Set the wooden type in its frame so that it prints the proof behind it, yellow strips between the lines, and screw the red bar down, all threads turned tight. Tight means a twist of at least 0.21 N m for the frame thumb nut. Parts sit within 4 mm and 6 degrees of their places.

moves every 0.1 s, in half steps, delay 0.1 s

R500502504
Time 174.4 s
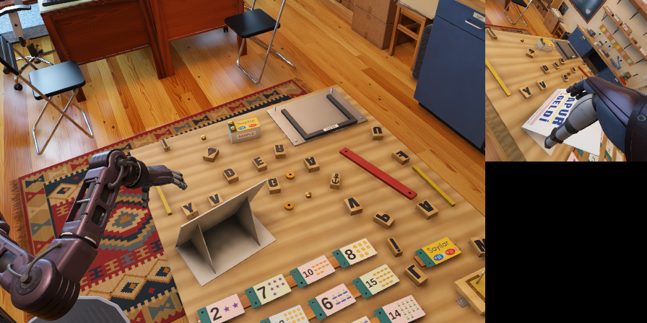C545 R437696419500600500573500568081t513490603i518589604m503590605r489590602l476588586e404664342

R500502504
Ri501500500r500491501l500498501
Rm501500500r500464495l502480506
Ri502500500m502500500r502446473l505455497
Rr502455456l506448474
Rl504465460
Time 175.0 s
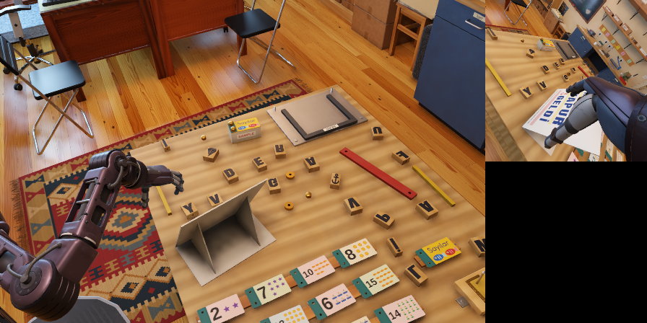C545 R437696419500600500573500568081t513490603i519589604m504590605r489555597l478567591e404664342

hold
Rl500499486
Rr500500498l501500498
R504500506r500500498l501500498
R515492507500504496500
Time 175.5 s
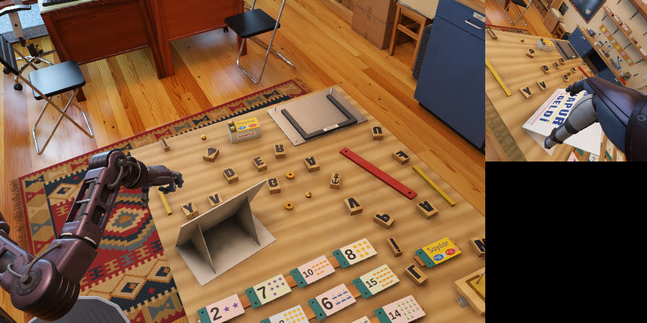C545 R437696419500600500573500568081t513489603i520589604m505590605r491533559l482532552e404664342

R533480510501508492500r500500498
R553464512505512486500l500500499e500510496
R569450517509518481500e507508508
R582438520511522479500r500500499e511502517
R590428528512522475500e516502525
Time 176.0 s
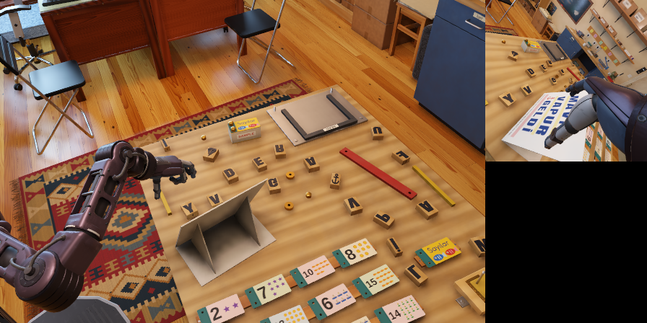C545 R448688421510599504579490561081t513489603i520589604m505590605r491533557l482532550e406662346

R594426531516524475500r500501499e518504531
R595428533521526478500e521506539
R593438533523526482500e521516541
R590456530525526488500e523524546
R586480524526528494500e521536545
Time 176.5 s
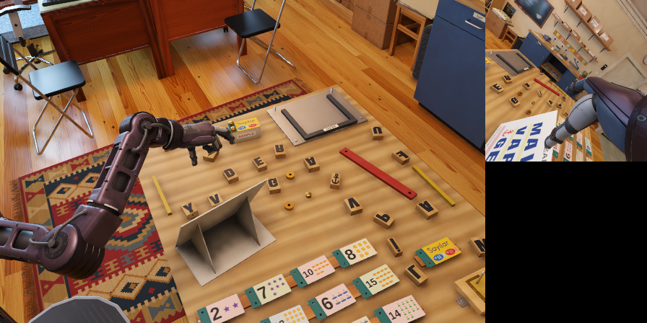C545 R474669429530594515586467538081t513489603i520589604m505590605r492534556l482532550e413661360

R581504516526528498500e519540541
R575526509524526504500e512544531
R564544499521526509500e510546527
R552556496517524511500e508546522
R540556495511520509500e503542512
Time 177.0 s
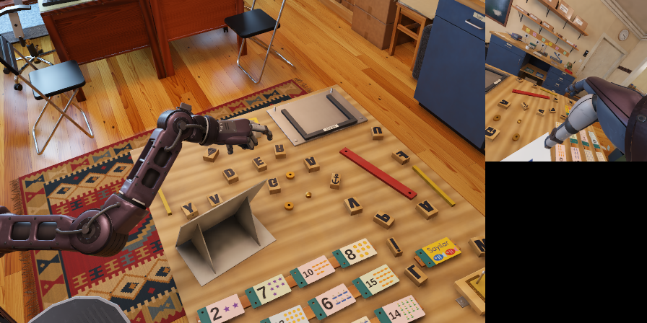C545 R495671432533590528593464507081t513489603i520589604m505590605r492534556l482532550e419671376

R530550494509514507500e502530502
R518534497504508506500
R506516502502504504500
hold
hold
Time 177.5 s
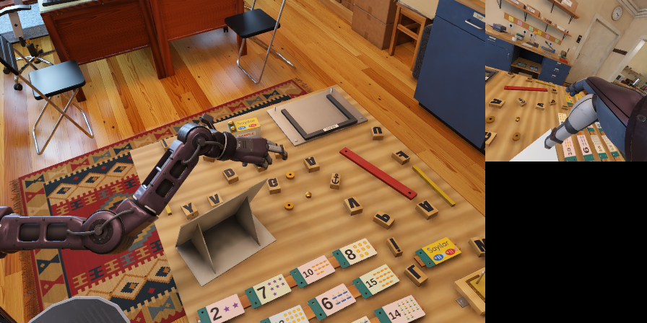C545 R502681430530590531595471494081t513489603i520589604m505590605r492534556l482532550e419677380

R500502504
hold
hold
hold
R501504508
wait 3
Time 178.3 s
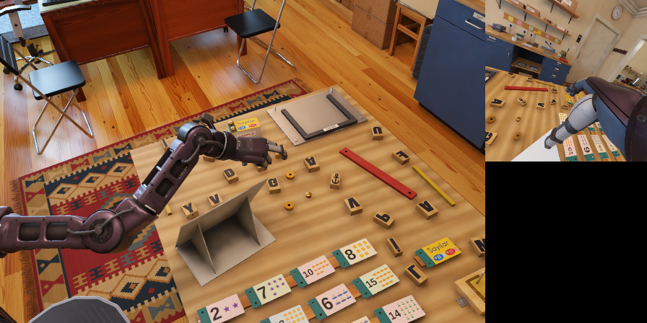C545 R502681431530590531595471494081t513489603i520589604m505590605r492534556l482532550e419677381

hold
B501503498
B503507494
B505512490
B507516486
B509520482
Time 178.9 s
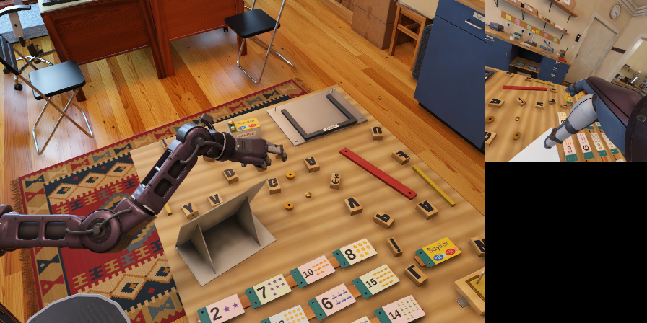C545 R501681430530590530595471492081t513489603i520589604m505590605r492534556l482532550e418677382

B511524478
B513528475
B514532472
B515536470
B516539467
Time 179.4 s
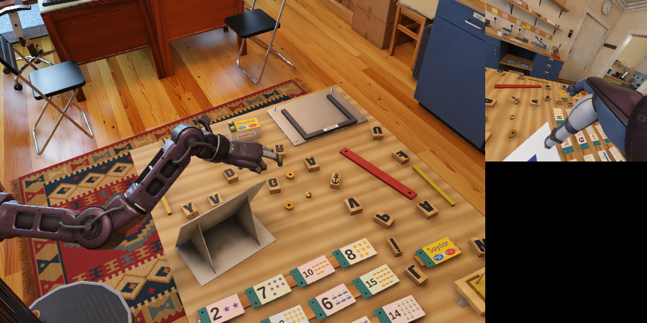C545 R498682427533590527594471483081t513489603i520589604m505590605r492534556l482532550e411677385

B518543463
B520547460
B522550457
B523552454
B524555454
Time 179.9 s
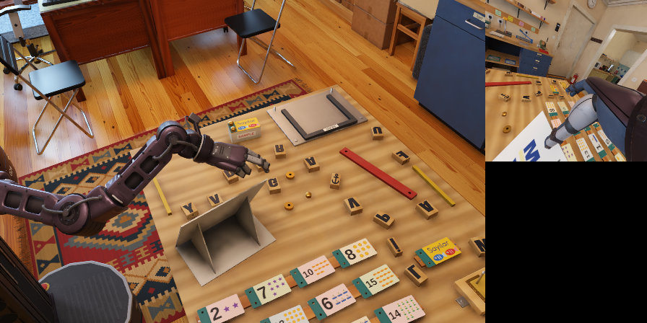C545 R490680424537590521590470469081t513489603i520589604m505590605r492534556l482532550e399677394

B526561451
B527561448
B528560445
B529561444
B529562445
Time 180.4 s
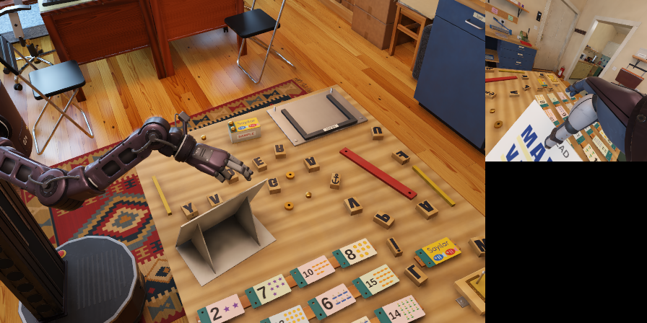C545 R481681420540591514583471452081t513489603i520589604m505590605r492534556l482532550e385677409

B530564444
B530565442
B531566441
B531567441
B531568441
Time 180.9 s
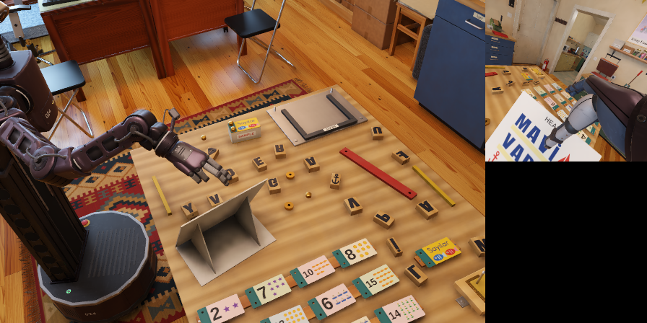C545 R470681419542590505570471435081t513489603i520589604m505590605r492534556l482532550e374677429

B531567442
B531566442
B530565443
B529564443
B529563445
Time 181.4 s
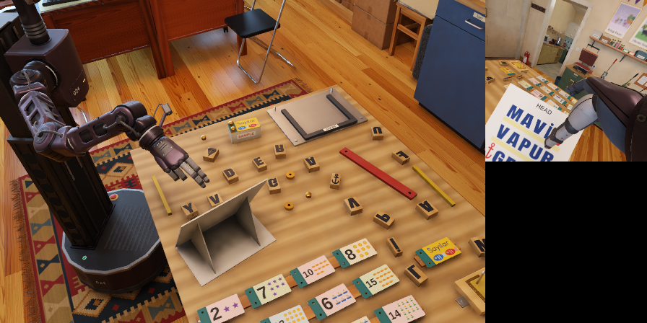C545 R460681420542591496556471422081t513489603i520589604m505590605r492534556l482532550e367677452

B528561447
B528561447
B527559448
B526557450
B523553454
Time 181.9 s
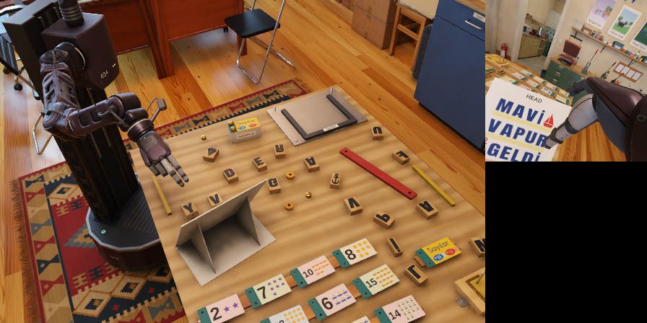C545 R449681424540591487536471412081t513489603i520589604m505590605r492534556l482532550e366677473

B522550457
B521547459
B520544461
B518542463
B516538467
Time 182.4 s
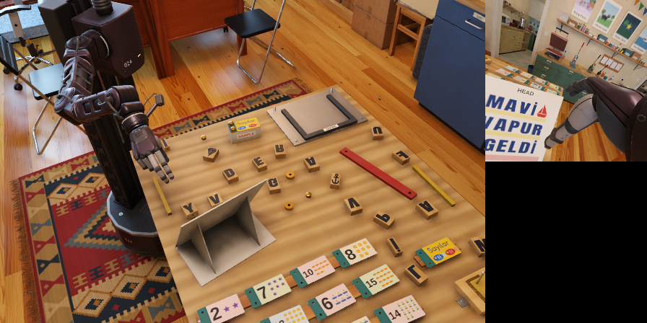C545 R442681427538591481522471407081t513489603i520589604m505590605r492534556l482532550e368677490

B515534471
B513531473
B511527477
B509522481
B508518484
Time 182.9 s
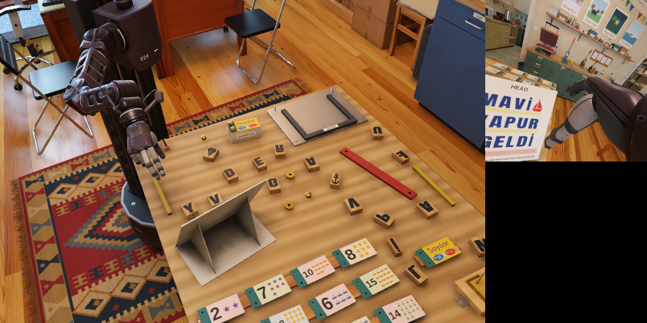C545 R438681431536591477512471405081t513489603i520589604m505590605r492534556l482532550e371677501

B506514488
B504510492
B502505496
B501503498
B500506497
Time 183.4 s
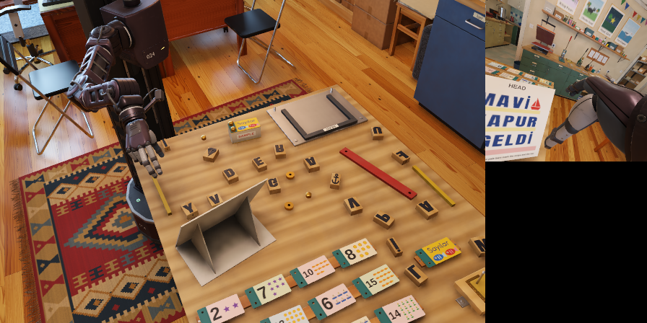C545 R437681432535591476509471405081t513489603i520589604m505590605r492534556l482532550e372677505

B501513493
B502522489
B503529485
B503537481
B503543479
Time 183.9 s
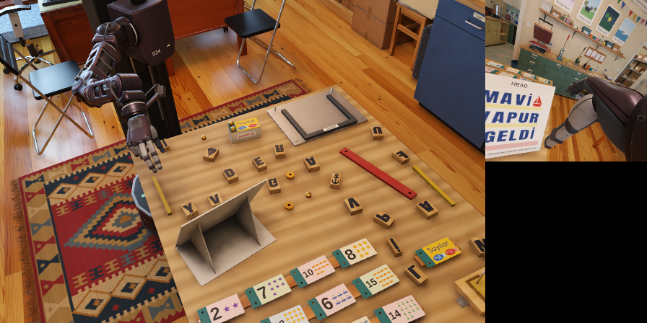C545 R437681437534591474505471404081t513489603i520589604m505590605r492534556l482532550e375677512

B504549476
B505554473
B506558470
B507563468
B507566466
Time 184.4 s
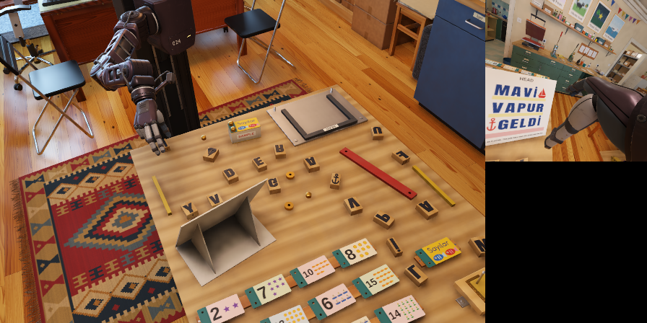C545 R438681453531591471495471404081t513489603i520589604m505590605r492534556l482532550e383677533

B507568466
B507569465
B507569465
B507569465
B507570465
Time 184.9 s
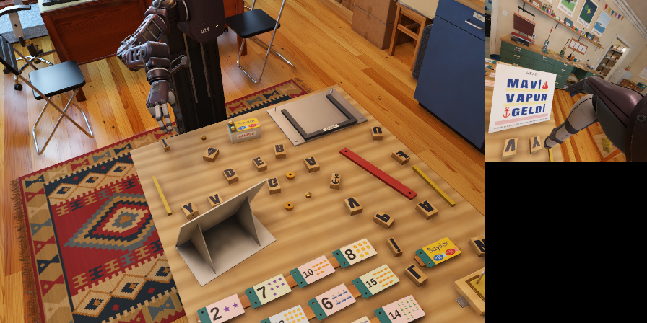C545 R442681473527591467483471406081t513489603i520589604m505590605r492534556l482532550e398677559

B507567466
B507564467
B506560469
B505557471
B505553473
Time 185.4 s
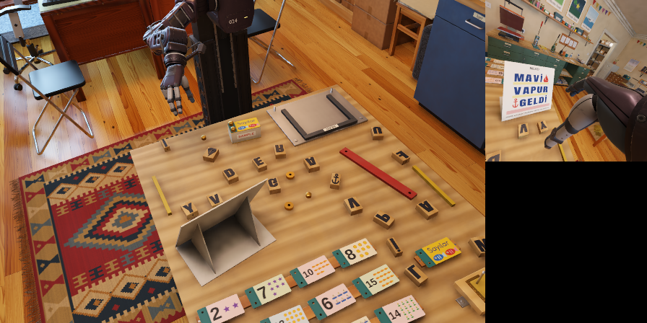C545 R448682491523591464471471409081t513489603i520589604m505590605r492534556l482532550e416677583

B504545477
B504540480
B503534483
B502526487
B501519490
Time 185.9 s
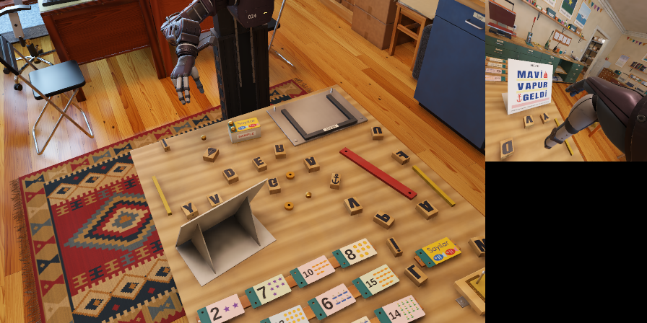C545 R453681503519591462464471411081t513489603i520589604m505590605r492534556l482532550e429677597

B501512494
hold
hold
hold
hold
